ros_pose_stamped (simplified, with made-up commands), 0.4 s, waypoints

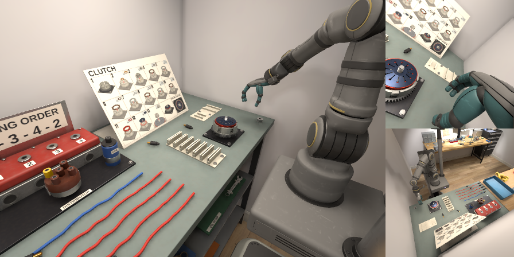R 357 -248 131, 6 8 -100, 96 -26 3, 47, tips 13 9 105, 20 69 105, 5 68 105. Base. Camera 121 536 452, 48 -72 -51, -82 -57 3
pose: {position: {x: 0.3568, y: -0.2476, z: 0.1305}, orientation: {x: -0.793, y: -0.608, z: -0.046, w: 0.014}}
gripper: {position: 0.0467}
thumb: {thumb_x: 0.0127, thumb_y: 0.0094, thumb_z: 0.1047}
index: {index_x: 0.0201, index_y: 0.0691, index_z: 0.1055}
middle: {middle_x: 0.0053, middle_y: 0.0682, middle_z: 0.1054}
base: {forward: 0.0000, left: 0.0000, turn_left: 0.000}

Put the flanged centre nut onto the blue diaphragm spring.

pose: {position: {x: 0.3288, y: -0.3427, z: 0.1057}, orientation: {x: -0.912, y: -0.409, z: -0.010, w: 0.003}}
gripper: {position: 0.0394}
thumb: {thumb_x: 0.0127, thumb_y: 0.0132, thumb_z: 0.1044}
index: {index_x: 0.0202, index_y: 0.0670, index_z: 0.1050}
middle: {middle_x: 0.0053, middle_y: 0.0663, middle_z: 0.1049}
base: {forward: 0.0002, left: -0.0004, turn_left: 0.000}
